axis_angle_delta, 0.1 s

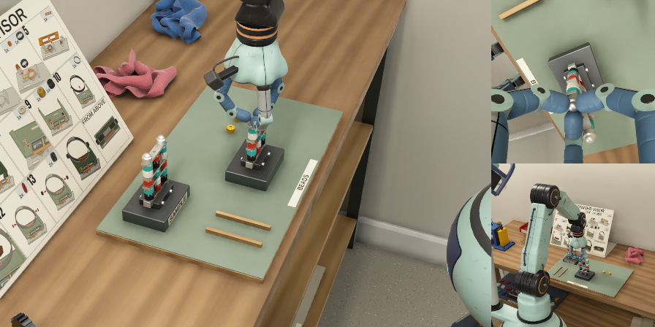R 415 28 127, -1 0 -100, 61 -79 -1, 8, tips 0 -12 132, 11 5 132, -10 6 132. Base. Camera 112 955 815, 25 -74 -62, -94 -35 4

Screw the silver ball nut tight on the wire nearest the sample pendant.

position: 0.0 0.0 -0.1; rotation: -0.02 -0.01 -1.00 28.9; gripper: 0.0; thumb: 0.0 0.3 -0.2; index: -0.5 -0.2 -0.3; middle: 0.4 -0.3 -0.2
base: 0.0 0.0 0.0
